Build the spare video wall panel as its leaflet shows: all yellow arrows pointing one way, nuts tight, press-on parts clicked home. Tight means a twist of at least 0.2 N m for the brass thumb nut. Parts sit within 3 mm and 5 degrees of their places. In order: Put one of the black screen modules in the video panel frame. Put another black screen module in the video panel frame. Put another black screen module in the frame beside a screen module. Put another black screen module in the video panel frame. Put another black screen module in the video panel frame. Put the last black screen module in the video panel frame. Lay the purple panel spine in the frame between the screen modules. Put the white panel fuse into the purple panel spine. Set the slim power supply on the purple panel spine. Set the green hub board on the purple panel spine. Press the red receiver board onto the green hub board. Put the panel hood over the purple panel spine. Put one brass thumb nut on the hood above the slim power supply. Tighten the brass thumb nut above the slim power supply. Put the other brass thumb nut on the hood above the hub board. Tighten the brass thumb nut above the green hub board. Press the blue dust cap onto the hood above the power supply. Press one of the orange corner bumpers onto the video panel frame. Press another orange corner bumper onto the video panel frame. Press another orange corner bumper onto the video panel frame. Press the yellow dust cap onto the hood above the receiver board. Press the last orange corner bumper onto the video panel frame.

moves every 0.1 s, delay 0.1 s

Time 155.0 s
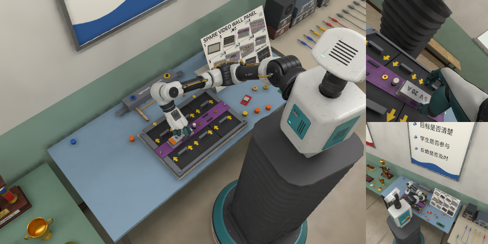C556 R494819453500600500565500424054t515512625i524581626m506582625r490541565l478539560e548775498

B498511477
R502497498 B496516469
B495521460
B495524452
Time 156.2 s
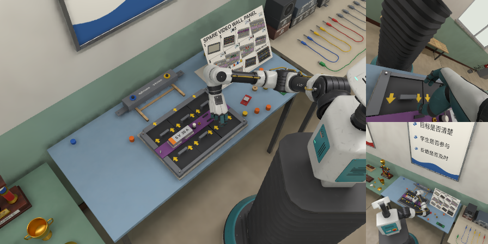C556 R546818471500600500518500402054t515512625i524581626m506582625r490541565l478539560e615775484

B493540421
B493539422
B493538425
B494536428
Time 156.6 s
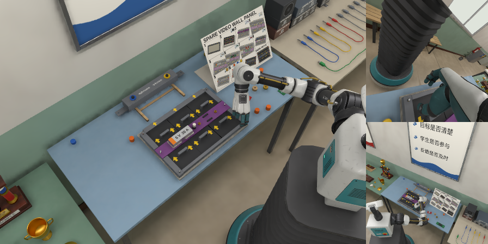C556 R572818470500600500495500400054t515512625i524581626m506582625r490541565l478539560e642775466

B494533434
B494530439
B495526447
B496522455
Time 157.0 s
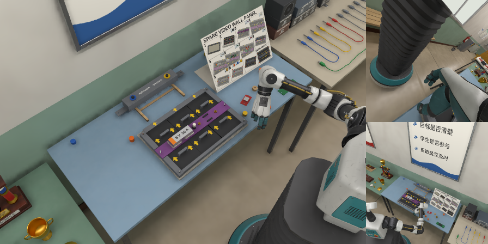C556 R591818464500600500476500403054t515512625i524581626m506582625r490541565l478539560e659775448

B496519462
B497514471
B498510480
B499505490
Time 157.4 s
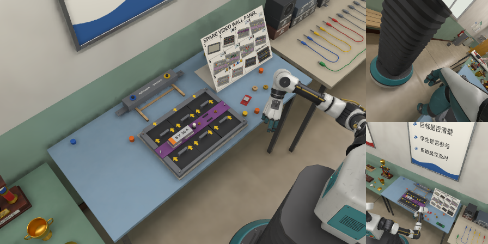C556 R600818461500600500467500406054t515512625i524581626m506582625r490541565l478539560e666775438

hold
hold
hold
hold
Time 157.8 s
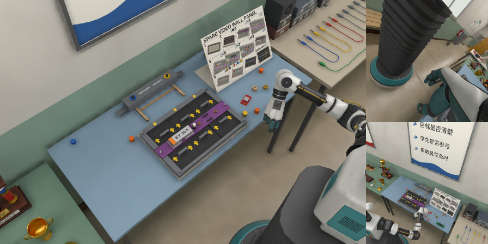C556 R600819461500600500467500406054t515512625i524581626m506582625r490541565l478539560e667775437

hold
hold
hold
hold
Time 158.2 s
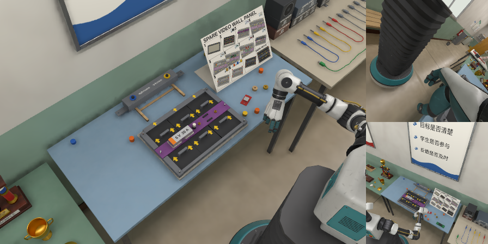C556 R600818461500600500467500406054t515512625i524581626m506582625r490541565l478539560e667775437

R503499506500506500500
R507499514500512500500
R512500523500519500500
R515501529500524500500
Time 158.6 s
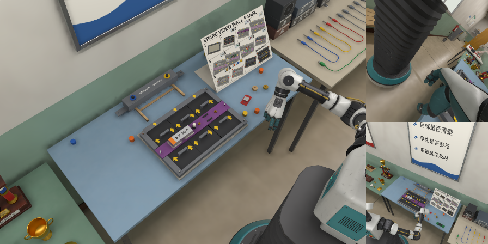C556 R603819466500600499452500412054t515512625i524581626m506582625r490541565l478539560e672770440

R517501534501527500500
R517501535501529500500
R517501536501530500500
R517501536501530501500
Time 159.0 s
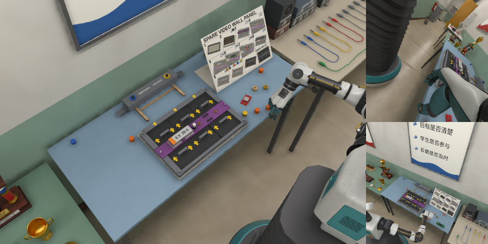C556 R610820481501600500421500439054t515512625i524581626m506582625r490541565l478539560e682756444

R517501536501529501500
R517501535500529500500
R517502536500529500500
R517502535501529500500
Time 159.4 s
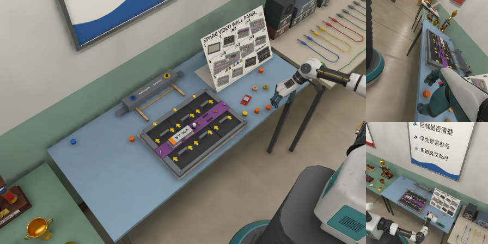C556 R618821497500600499402500478054t515512625i524581626m506582625r490541565l478539560e686747446

R517501535501529500500
R517501535501530500500
R517501535501530500500
R517501535501529500500
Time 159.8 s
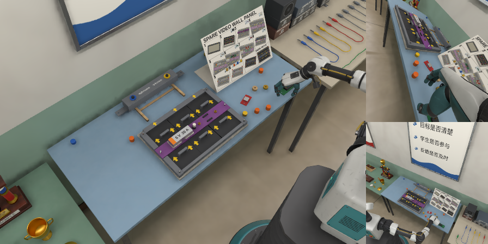C556 R625822513500600500402500521054t515512625i524581626m506582625r490541565l478539560e688744446

R517501535501529500500
R516502534501529500500
R516502533500528499500
R514501530500525499500
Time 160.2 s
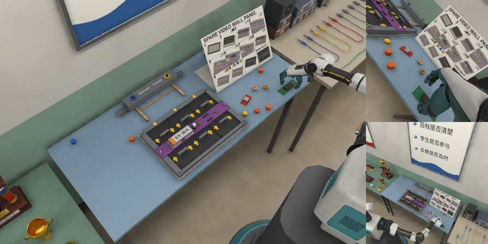C556 R633824528500600500420500559054t515512625i524581626m506582625r490541565l478539560e685752445

R510500523501520499500
R507500515501514499500
R503499507501507500500
hold
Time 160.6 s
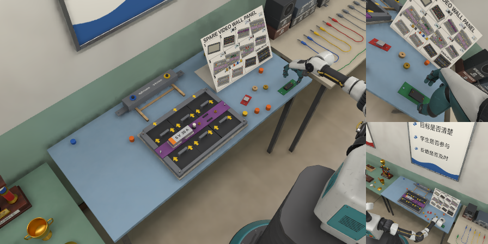C556 R637824536500600500434500575054t515512625i524581626m506582625r490541565l478539560e680757444

R500498498
R500498497500500499500
R499498498
hold
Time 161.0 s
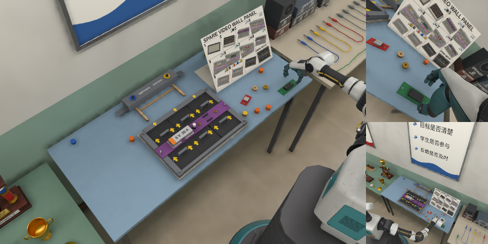C556 R637824536500600500435500576054t515512625i524581626m506582625r490541565l478539560e680757444

hold
R500507499t500505500i500495500m500495500
R500517500
R499523499i500495500m500495500
